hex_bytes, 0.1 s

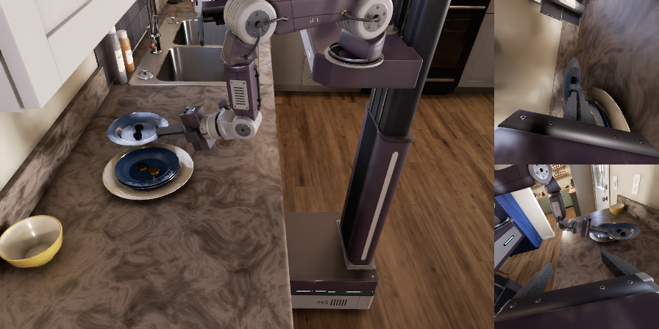R -82 434 1184, 8 47 -88, -100 7 -5, 110. L -235 587 877, -90 32 29, 30 95 -10, 4. Camera 665, 0 62 78, 100 0 0

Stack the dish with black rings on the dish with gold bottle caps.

80080080080080080000071F8477548007B07E9FFF
